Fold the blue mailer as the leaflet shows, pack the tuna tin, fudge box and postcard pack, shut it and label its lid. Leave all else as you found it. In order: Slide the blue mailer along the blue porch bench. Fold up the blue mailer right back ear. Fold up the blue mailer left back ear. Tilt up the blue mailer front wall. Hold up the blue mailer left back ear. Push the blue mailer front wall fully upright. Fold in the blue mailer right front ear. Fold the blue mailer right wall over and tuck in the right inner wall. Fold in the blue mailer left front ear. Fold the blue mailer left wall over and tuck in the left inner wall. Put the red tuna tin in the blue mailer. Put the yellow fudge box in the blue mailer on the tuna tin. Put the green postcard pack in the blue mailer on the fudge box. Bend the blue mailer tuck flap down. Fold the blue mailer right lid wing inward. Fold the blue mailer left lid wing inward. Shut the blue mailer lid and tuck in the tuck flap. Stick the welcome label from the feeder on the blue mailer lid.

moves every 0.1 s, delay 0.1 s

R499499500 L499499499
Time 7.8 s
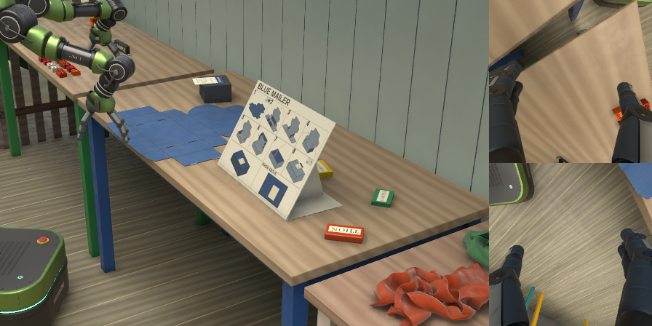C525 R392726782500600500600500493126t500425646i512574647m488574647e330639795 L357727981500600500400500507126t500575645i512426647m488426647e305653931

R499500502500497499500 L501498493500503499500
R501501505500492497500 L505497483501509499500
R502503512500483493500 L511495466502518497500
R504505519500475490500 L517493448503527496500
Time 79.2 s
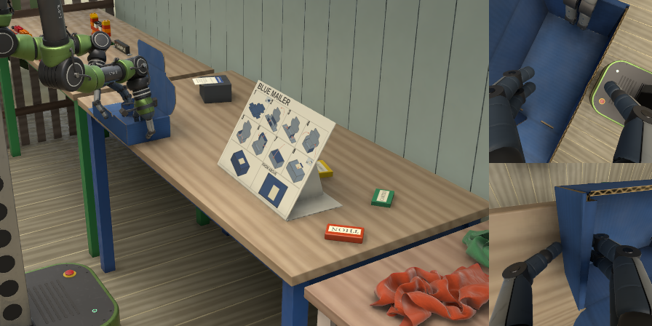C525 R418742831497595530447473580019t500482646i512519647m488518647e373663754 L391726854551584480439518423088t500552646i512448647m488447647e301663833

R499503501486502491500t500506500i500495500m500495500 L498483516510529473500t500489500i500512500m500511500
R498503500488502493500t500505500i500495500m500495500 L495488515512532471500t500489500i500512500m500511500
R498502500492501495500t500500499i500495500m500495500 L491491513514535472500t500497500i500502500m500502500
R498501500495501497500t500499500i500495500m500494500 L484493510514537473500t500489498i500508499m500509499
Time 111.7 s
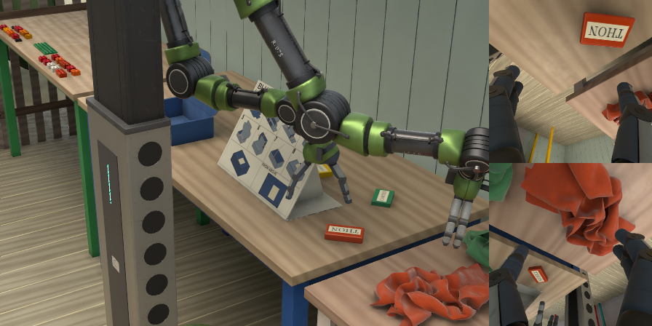C525 R621708610487599504470500405117t500432646i512566647m488567646e546649629 L550716663498599484598498478126t500575646i512426646m488426646e465659727

L534516515501501500500
L545524521502501501500
L545531522
L537536520
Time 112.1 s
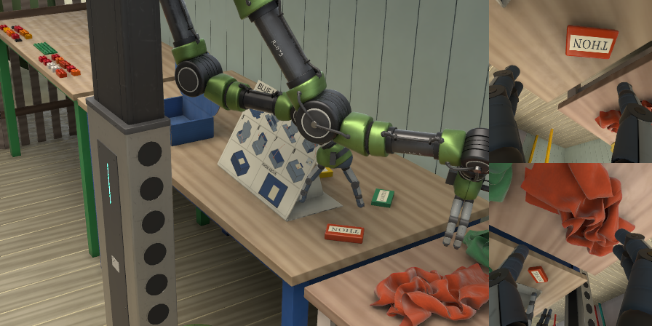C525 R622709610487599505470500405117t500432646i512566647m488567646e546649629 L563723668497599486597500477126t500575646i512426646m488426646e475656725

L522535513
L509530507
L502520502
L499510501
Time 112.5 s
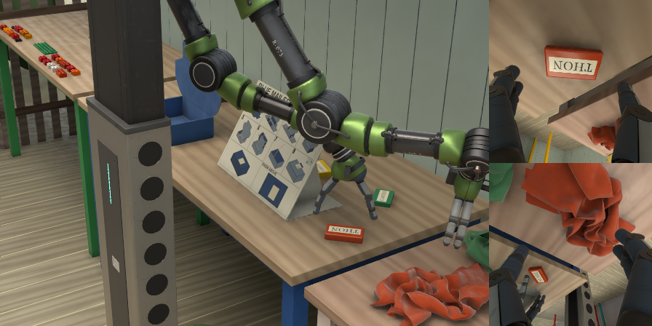C525 R622709610487599505470500405117t500432646i512566647m488567646e546649629 L569734671496599486597500477126t500575646i512426646m488426646e481653723

hold
hold
hold
L499508499t500495500i500506500m500506500
L500517497500499500500
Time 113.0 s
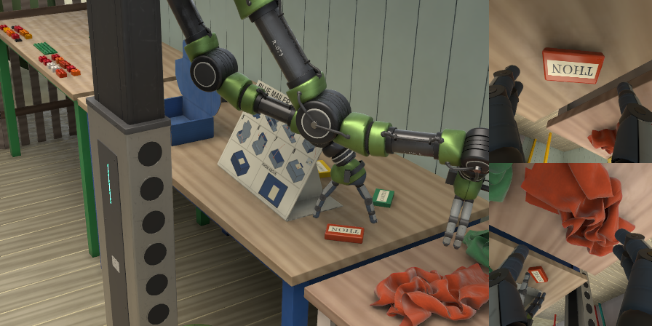C525 R622709610487599505470500405117t500432646i512566647m488567646e546649629 L569735671497599486597500477126t500574646i512427647m488428647e482652723

L500526497i500505500m500505500
L500528498t500496499i500505500m500505500
L500524500t500496500i500505500m500505500
L499518500t500496500i500505500m500505500
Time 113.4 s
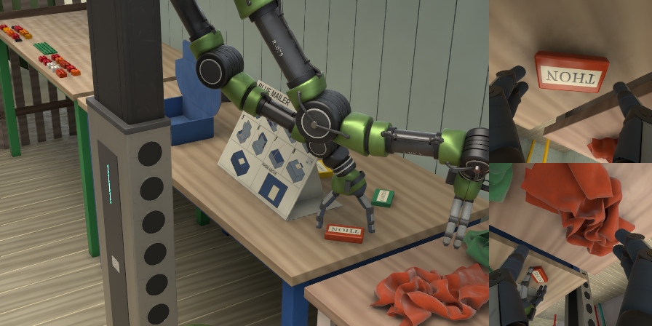C525 R622709610487599505470500405117t500432646i512566647m488567646e546649629 L570744670497599486598500478115t500568646i512435647m488436647e487649720

L499510501t500495500i500505500m500504500
Li500505500m500504500
L498501501t500496500i500505500m500504500
Lt500496500i500505500m500505500
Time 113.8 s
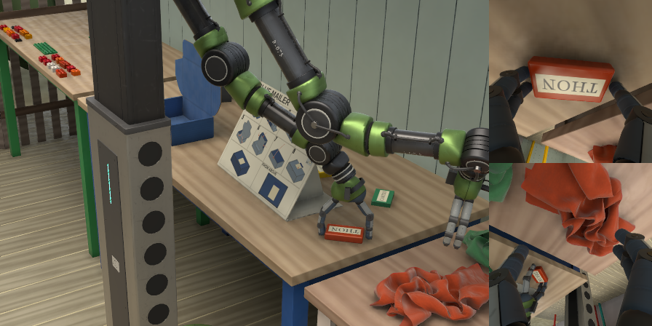C525 R622709610487599505470500405117t500432646i512566647m488567646e546649629 L570747670497599486598500478103t500562646i512442647m488441647e489647718

Lt500496500i500505500m500505500
Lt500496500i500505500m500505500
Lt500496500i500505500m500505500
Lt500498500i500502500m500502500
Lt500493501i500505501m500504501
Lt500488501i500508501m500508501
Lt500488501i500509501m500509501
Lt500488501i500511501m500510501
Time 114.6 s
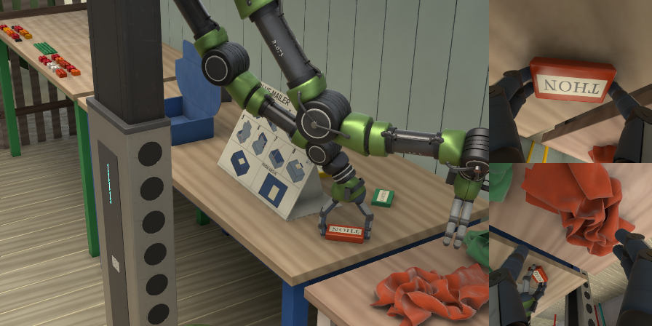C525 R622709610487599505470500405117t500432646i512566647m488567646e546649629 L570747670497599486598500478095t500558646i512445647m488445647e490647718

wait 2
L496488498
L491477496
L478462493500498500500
L464451491500496501500
L448449498500489503500
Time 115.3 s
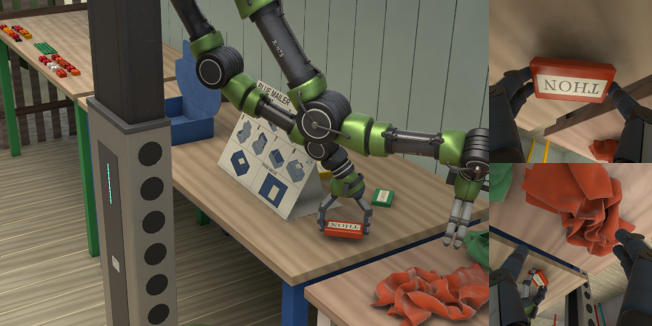C525 R622709610487599505470500405117t500432646i512566647m488567646e546649629 L566739669497599486598500479095t500558646i512445647m488445647e479653722

L436453508499482506500
L428460522498475508500
L426466532497471510500
L428470543497469511500
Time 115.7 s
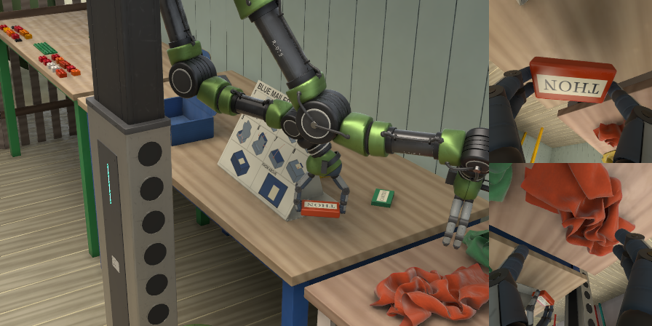C525 R622709610487599505470501405117t500432646i512566647m488567646e546649629 L546725671494599484600506498095t500558646i512445647m488445647e459661733

L431474550496469512500
L435479558496469513500
L440482564496469514500
L445486570496470515500
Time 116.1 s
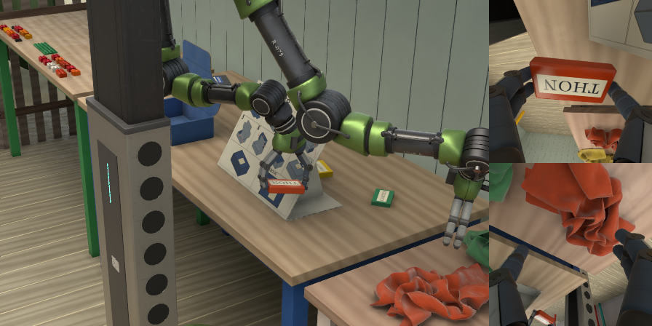C525 R622709610487599505470500405117t500432646i512566647m488567646e546649629 L524717688488596476593519531095t500558646i512445647m488445647e441664746

L450489574495470515500
L454491577495472515500
L458493579496473515500
L461494580497474515500
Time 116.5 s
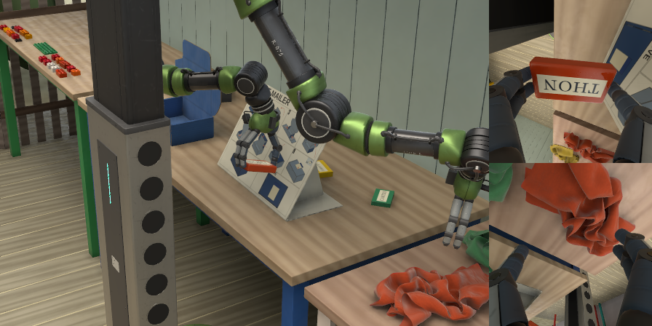C525 R622709610487599505470500405117t500432646i512566647m488567646e546649629 L509713711482592466574536558095t500558646i512446647m488445647e423661752

L463496581498475515500
L464496582498476514500
L464497583499478513500
L465496584500479513500
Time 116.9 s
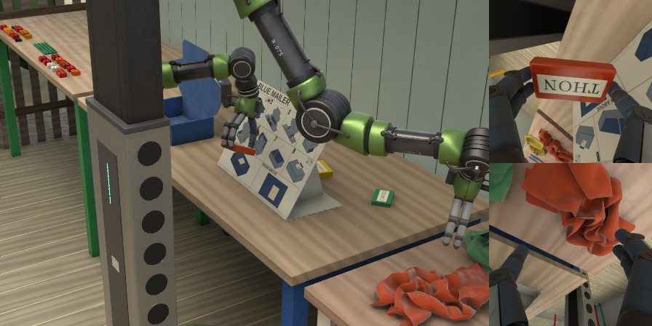C525 R622709610487599505470501405117t500432646i512566647m488567646e546649629 L497711737479588457548548573095t500558646i512446647m488445647e414659741

L464497584502480512500
L464497583504480512500
L463497583505480511500
L462497583507481510500
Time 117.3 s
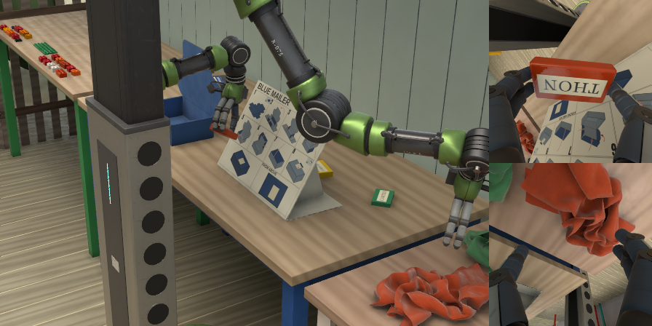C525 R622709610487599505470500405117t500432646i512566647m488567646e547649629 L486709764478585453524551582095t500558646i512446647m488445647e422660731

L461498583508481508500
L459499582510482506500
L458500581512482505500
L457502581515482503500
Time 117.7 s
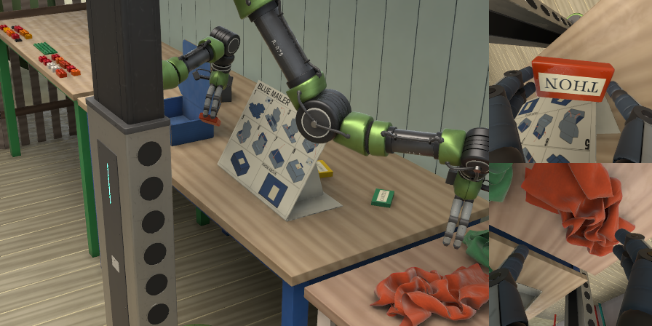C525 R622709610487599505470500405117t500432646i512566647m488567646e546649629 L474709790481587455501546589095t500558646i512446647m488445647e434662732

L457504581516481502500
L457508581518481499500
L457510580519481497500
L458514580521481495500
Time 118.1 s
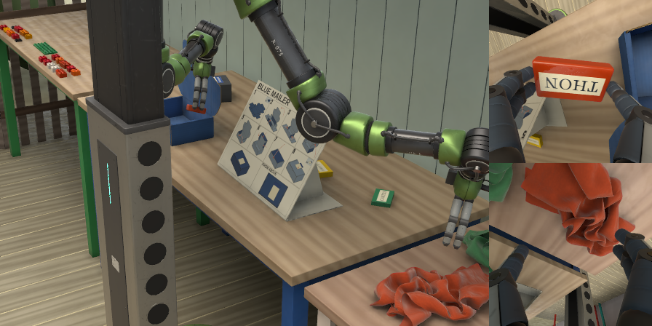C525 R622709610487599505470500405117t500432646i512566647m488567646e546649629 L462710816489594467481530593095t500558646i512446647m488445647e441663739

L459517579522481493500
L461521578522481491500
L462524577522481489500
L468522566520483490500
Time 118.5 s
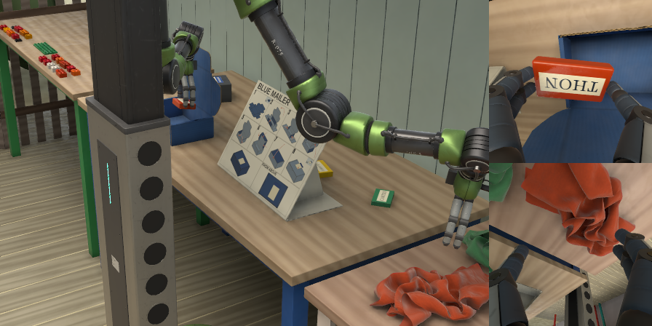C525 R622709610487599505470500405117t500432646i512566647m488567646e546649629 L450716841502599488463512592095t500558646i512446647m488445647e443664747

L475518552516487491500
L484512533511492494500
hold
hold
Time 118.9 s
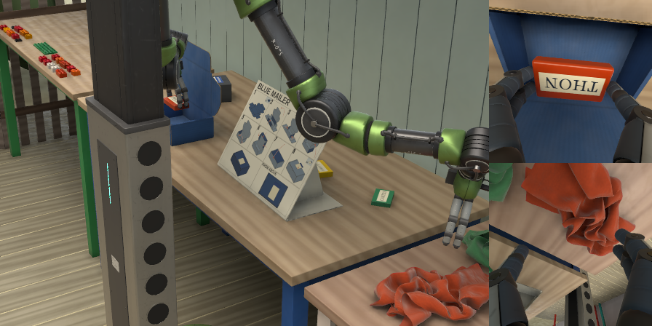C525 R622709610487599505470500405117t500432646i512566647m488567646e546649629 L443722857512599505451502587095t500558646i512446647m488445647e443663753

hold
hold
hold
hold
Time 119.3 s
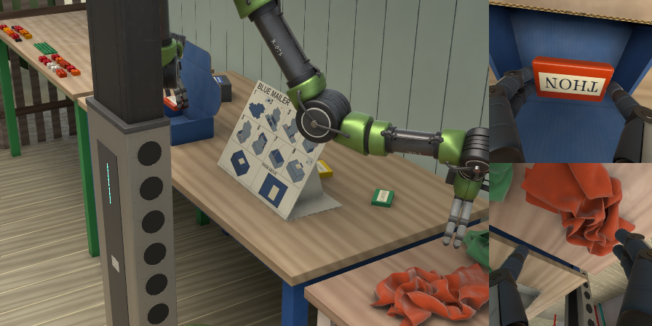C525 R622709610487599505470500405117t500432646i512566647m488567646e546649629 L442722858513599507450500587095t500558646i512446647m488445647e443663753

hold
L499500500
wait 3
L504509500
L508521501
L509536501
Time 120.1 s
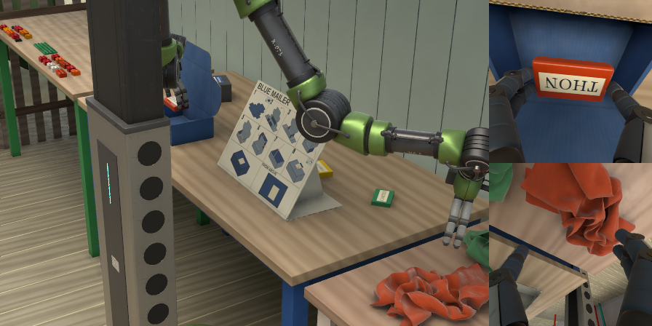C525 R622709610487599505470500405117t500432646i512566647m488567646e546649629 L444725858513599507450500587095t500558646i512446647m488445647e443663753

L505546501
L502547500
L500542499
L499530499
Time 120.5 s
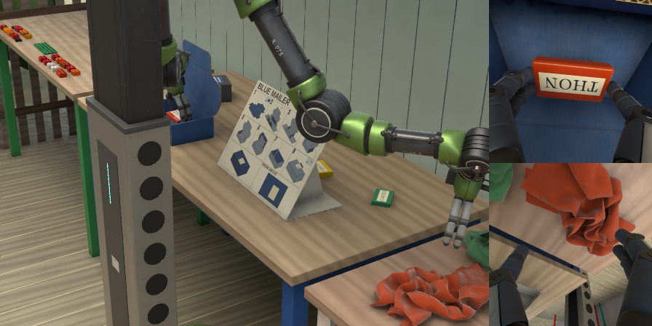C525 R622709610487599505470500405117t500432646i512566647m488567646e546649629 L445741859513599506450501587095t500558646i512446647m488445647e443663756

L499520499
L499511500
hold
hold
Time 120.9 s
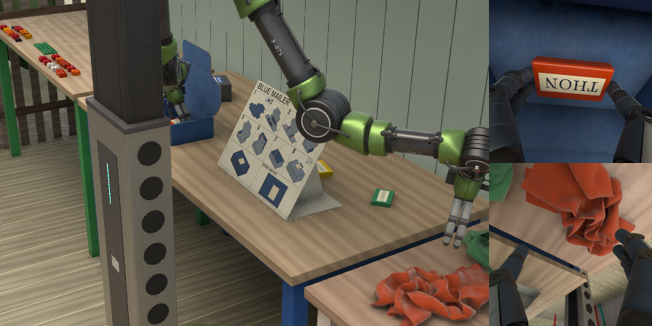C525 R622709610487599505470500405117t500432646i512566647m488567646e546649629 L445745859513599507450500587095t500558646i512446647m488445647e443663758

hold
L499500499t500491501i500507500m500507500
L499498499t500497500i500503500m500502500
L499492499t500501500i500499500m500499500
L499482500t500502500i500498500m500498500
L499459500t500503500i500497500m500497500
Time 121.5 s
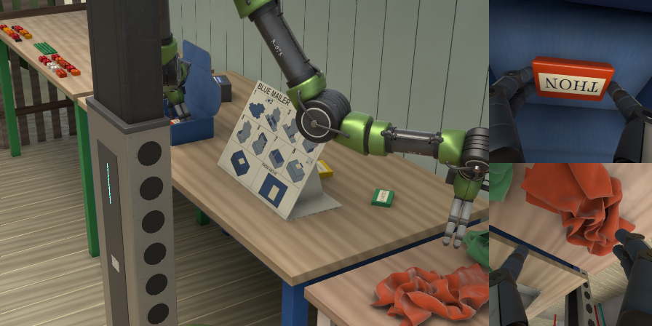C525 R622709610487599504470500405117t500432646i512566647m488567646e546649629 L445743858513599507450501587099t500559645i512444647m488444647e443663757

L499437499501499500500t500504500i500496500m500496500
L501421493501497496500t500510500i500488500m500488500
L503415486501494491500
L506415478502491486500
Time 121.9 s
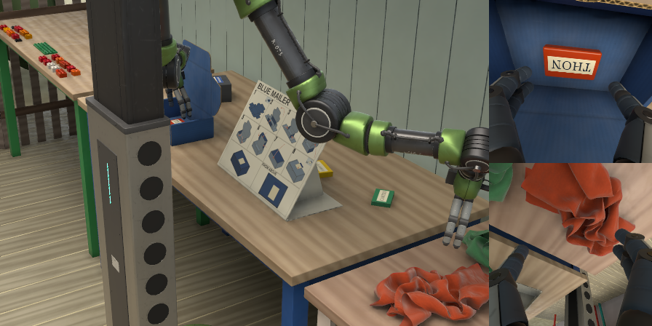C525 R622709610487599504470500405117t500432646i512566647m488567646e546649629 L446724858514599508449500586114t500567645i512436647m488436647e443663751

L509416474502488483500
L515417472502486480500i500499500
L520418472501485479500
L526421473500484477500
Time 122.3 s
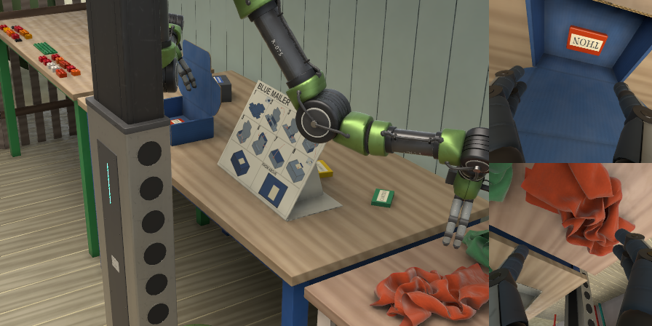C525 R622709610487599505470500405117t500432646i512566647m488567646e546649629 L450697850531594514439508578122t500570645i512431646m488431647e443664744

L533423474500482475500
L541428477498480473500
L549433479496479471500
L558441482494476470500
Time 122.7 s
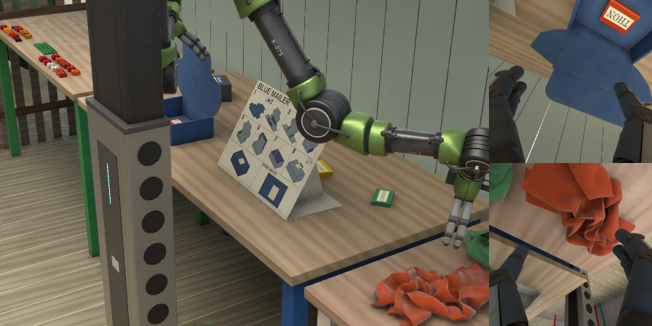C525 R622709610487599505470500405117t500432646i512566647m488567646e546649629 L461672841551583523428526565122t500570645i512431646m488431647e443664743

L566450484492474469500
L575464487488470468500
L581479490485468468500
L584498491481466470500
